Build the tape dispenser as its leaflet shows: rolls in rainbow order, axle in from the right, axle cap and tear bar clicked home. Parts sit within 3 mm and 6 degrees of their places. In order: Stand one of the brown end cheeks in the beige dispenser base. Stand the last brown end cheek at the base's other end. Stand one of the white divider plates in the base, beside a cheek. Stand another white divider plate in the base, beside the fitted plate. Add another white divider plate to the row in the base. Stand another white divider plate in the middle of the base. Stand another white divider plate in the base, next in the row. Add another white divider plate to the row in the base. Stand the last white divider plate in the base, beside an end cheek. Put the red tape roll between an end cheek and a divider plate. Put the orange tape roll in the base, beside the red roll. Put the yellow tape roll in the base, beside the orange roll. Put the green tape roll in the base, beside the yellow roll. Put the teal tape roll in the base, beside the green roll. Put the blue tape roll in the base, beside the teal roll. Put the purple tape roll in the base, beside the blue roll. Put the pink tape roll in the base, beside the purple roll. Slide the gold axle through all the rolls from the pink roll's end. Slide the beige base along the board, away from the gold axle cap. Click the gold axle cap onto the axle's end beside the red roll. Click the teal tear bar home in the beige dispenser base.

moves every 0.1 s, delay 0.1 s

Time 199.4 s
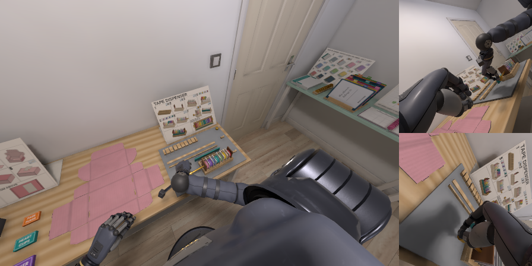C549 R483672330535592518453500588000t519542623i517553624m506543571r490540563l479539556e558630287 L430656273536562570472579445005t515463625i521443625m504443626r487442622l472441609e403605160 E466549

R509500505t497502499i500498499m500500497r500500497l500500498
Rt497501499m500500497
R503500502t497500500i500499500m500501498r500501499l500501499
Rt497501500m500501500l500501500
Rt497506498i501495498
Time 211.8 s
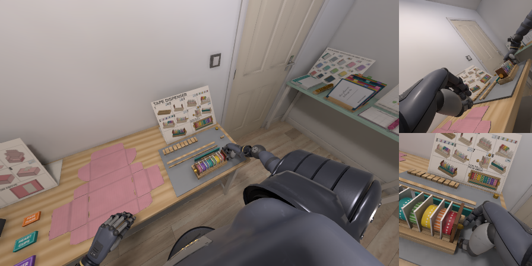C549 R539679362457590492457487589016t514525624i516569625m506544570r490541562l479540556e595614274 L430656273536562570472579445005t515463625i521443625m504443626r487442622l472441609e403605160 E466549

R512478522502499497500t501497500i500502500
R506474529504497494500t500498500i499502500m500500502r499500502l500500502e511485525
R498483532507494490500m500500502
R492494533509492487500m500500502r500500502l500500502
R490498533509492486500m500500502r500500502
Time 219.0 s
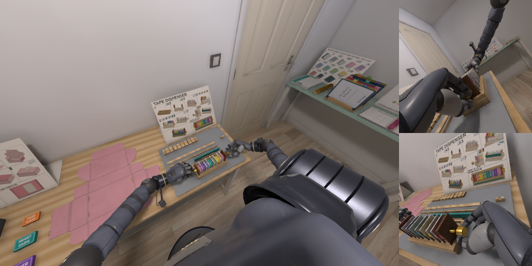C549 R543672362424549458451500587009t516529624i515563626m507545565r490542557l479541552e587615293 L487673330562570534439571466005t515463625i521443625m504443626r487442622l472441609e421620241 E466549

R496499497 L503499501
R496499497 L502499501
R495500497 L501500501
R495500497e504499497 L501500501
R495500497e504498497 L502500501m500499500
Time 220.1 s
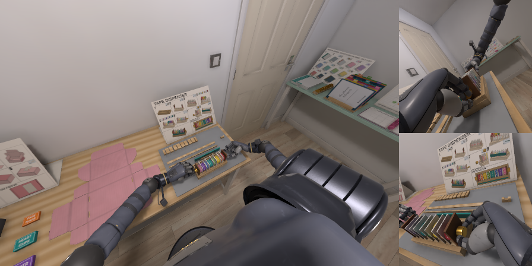C549 R539672360424550458451499587009t516529624i515563626m507545565r490542557l479541552e588616290 L488673331562570534439571466004t515464625i521443625m504445624r487442622l472441609e423619243 E466549

Rt500501500i500498500 Lm499496502
Rt500499500i500501500 Lm499495502
Rt500498500i500502500
Rt500497500i500503500
Rt500497500i500503500 Lm500495503
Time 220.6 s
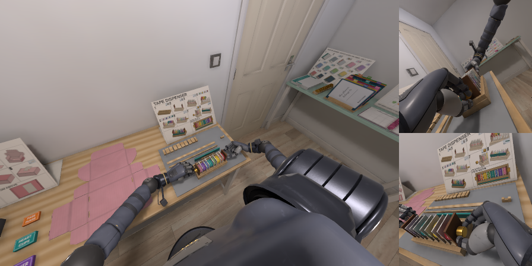C549 R539672360424550458451499587013t516527624i515566625m507545565r490542557l479541552e588616290 L488673331562570534439571465005t515464625i521443625m504444624r487442622l472441609e423619243 E466549

R500500500t500498500i500504500m500500502r500500502l500500502
Ri500502500m500499505r500499504l500499504 Lm500495503
R501500500m500499507l500499503 Lm500495502
R508500503l501498503
R515500504r500500502l501499503 Lm500494502
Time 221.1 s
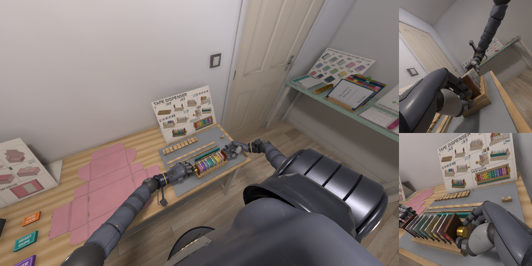C549 R541672360424550458451499587016t516525624i515569626m507543571r490541561l478539556e588615291 L488673331562570534439571465005t515464625i521443625m504444625r487442622l472441609e423619243 E466549

R516500497m499500502r500500502
R514500489m499500502r500500502
R507500490r500500502l500500502
R500500495r500500502
R497501497
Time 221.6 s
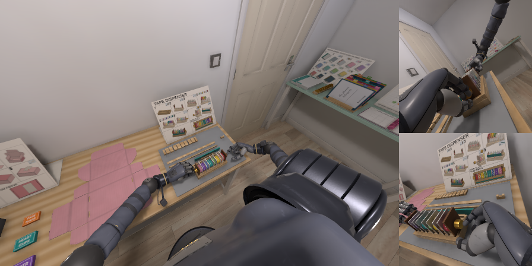C549 R546672358424550458451499587016t516525624i515569626m506543574r490541564l479539559e590614289 L488673331562570534439571465005t515464625i521443625m504444625r487442622l472441609e423619243 E466549

R496501498r500499501 L503500501
R495500498m500500501r500499501 L504500501
R494500496 L504500501
R492501495t499500500 L505500502m499492503
R491501494 L506500502
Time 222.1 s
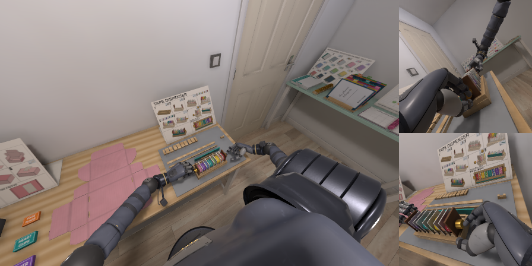C549 R544672357424550459452499588015t516525624i515568625m506543574r490540566l478539560e590615286 L488673331562570535439571465003t515464625i521445625m504447624r487442622l472441609e423619243 E466549

R491502494499499500500 L507501502m499490504
R490502493 L509501503i500496501m499488505
R490501493 Li500495502m499486506
Li501493502m499484507
R490502494i501501501 Li501492503m499482508
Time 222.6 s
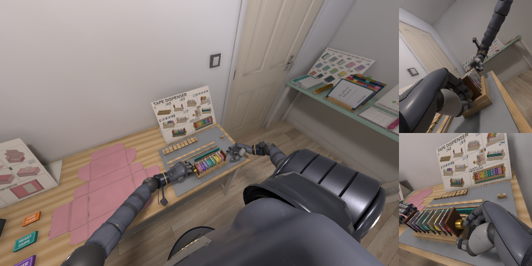C549 R543672356424551460453500588015t515525624i515568625m506543574r490540566l478539560e591615285 L488673331562570535439571465000t515464625i521448624m504449622r487442622l472441609e423619243 E466549

Ri501502501 Li501491503m499481508
Li501490503m499480508
R491502494 L508501501i501490503m499479508
R494502496 L506501500i500489503m499478508
R497501497 L505500499i500489503m499478507
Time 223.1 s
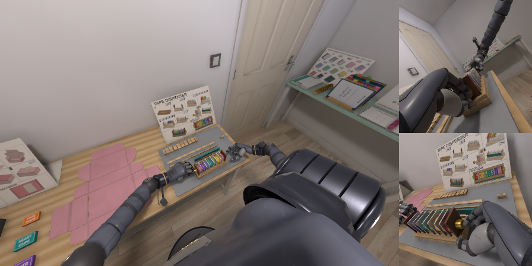C549 R544672357424551460453500588016t515525624i515569625m506543574r490540566l478539560e591615285 L487673331562570535439571465004t515464625i521444625m504446625r487442622l472441609e423619243 E466549

R499501499 L503499499m499479506
R501501501500498500500 L499499497
R506497506501498498500 L489498494m500486504
R508491511503498495500 L478495494i500504499m500490502
R500484513505499490500i500499500 L465489503i500507498m500502499
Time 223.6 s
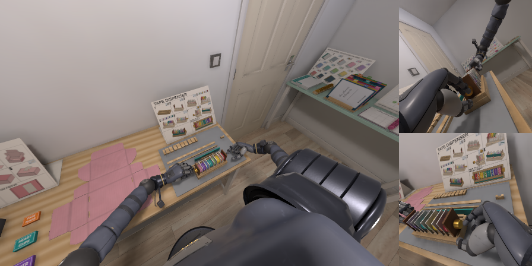C549 R547670359427554459451500587016t515525624i516570626m506543574r490540566l478539560e592613288 L482672329562570534439571465017t515464625i521436627m504427631r487442622l472441609e418619240 E466549

R488478511507500487500 L459482514m500513496
R483475509508500486500 L458478520i500504499m500515496
R482476508509500486500e521480499 L461479521
R482476508509500486500e520477504 L469483517m500505498
R483477508508500486500e516477509 L480488512
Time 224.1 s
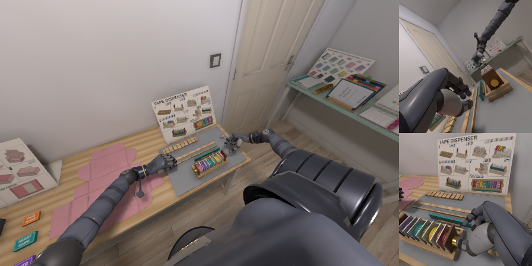C549 R539658365445577469451500587016t515525624i516569626m506543574r490540566l478539560e602603287 L461662338562570534439571466006t515464625i521443625m504442626r487442622l472441609e410611246 E466549

R484480507507500488500 L491494506
R487484505506501491500
R493491502503501495500
L500500499
hold
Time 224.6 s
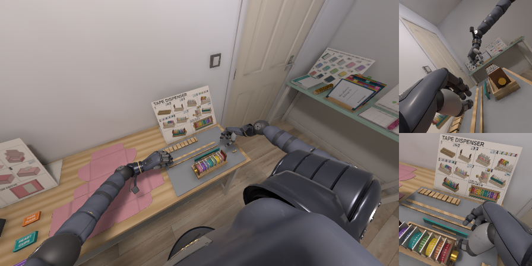C549 R534652368456587476451500587016t515525624i516569626m506543574r490540566l478539560e607596291 L459660340562570534439571466005t515464625i521444625m504443625r487442622l472441609e410609248 E466549

hold
Ri499500500
Rt500495501i500506501m500500505
Rt500483503i502518502m499507525
Rt500471501i505528500m498531545
Rt501470498i505528498m499557543
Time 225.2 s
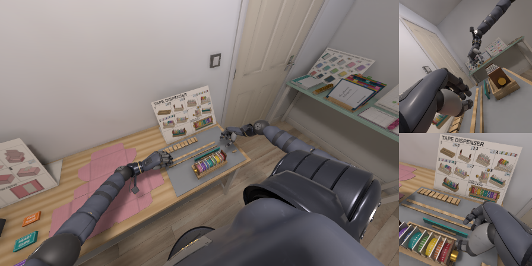C549 R534652368456587476451500587034t515514627i517582628m505545591r490540566l478539560e606596291 L459660340562570534439571466005t515464625i521444625m504443625r487442622l472441609e410609248 E466549

Rt501479496i506519496m501556524
Rm502532505
Rt500496499m502513499
Ri501503499
hold
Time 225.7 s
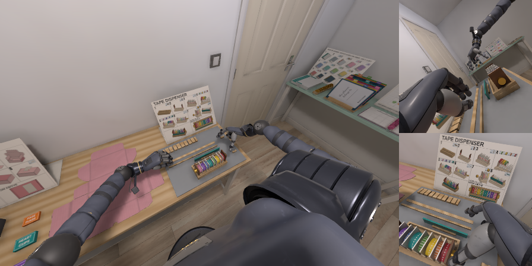C549 R534652368456587476451500587096t515488623i523603625m506605625r490540566l478539560e606596291 L459660340562570534439571465005t515464625i521444625m504443625r487442622l472441609e410609248 E466549

R498500500500499498500t500505501i501496500m500494500
R490499500501499494500t500511501i500489500m500487500
R482499500503500491500t500514501i500490500m500487500
R478499500504500490500t500513500i500494498m500488500
R478499500504500490500t500512500i500492499m500488500
